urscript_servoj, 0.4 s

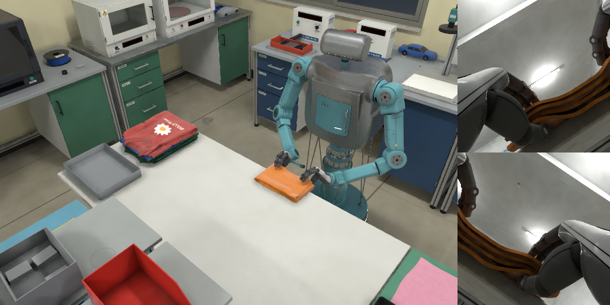R joints 21 18 -58 82 -121 -57 136, 517 -45 22, 96 24 -17, 16 4 99, 29, tips 15 25 124, 21 69 125, 4 68 125. L joints 17 25 -51 85 -126 -55 146, 519 105 23, 95 -27 -16, -16 4 -99, 30, tips 15 -23 124, 21 -68 125, 4 -68 125. Torso joints 249. Base. Camera 1669 825 1204, -55 -58 -60, -70 71 -4
servoj([0.3583, 0.3077, -1.0085, 1.4245, -2.1088, -1.0027, 2.3716]) # right
rq_move(179) # right
set_thumb([0.015, 0.025, 0.124]) # right
set_index([0.021, 0.069, 0.125]) # right
set_middle([0.004, 0.068, 0.125]) # right
servoj([0.2977, 0.4420, -0.8949, 1.4878, -2.1979, -0.9544, 2.5479]) # left
rq_move(176) # left
set_thumb([0.015, -0.023, 0.124]) # left
set_index([0.021, -0.068, 0.125]) # left
set_middle([0.004, -0.068, 0.125]) # left
set_torso([0.249])
set_base([0.000, 0.000, 0.0000])

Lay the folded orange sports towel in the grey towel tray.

servoj([0.3469, 0.3134, -0.9979, 1.4501, -2.0798, -0.9650, 2.3441]) # right
rq_move(210) # right
set_thumb([0.015, 0.031, 0.124]) # right
set_index([0.021, 0.062, 0.125]) # right
set_middle([0.004, 0.060, 0.125]) # right
servoj([0.2853, 0.4515, -0.8829, 1.5180, -2.1688, -0.9085, 2.5174]) # left
rq_move(208) # left
set_thumb([0.015, -0.028, 0.124]) # left
set_index([0.021, -0.061, 0.125]) # left
set_middle([0.004, -0.060, 0.125]) # left
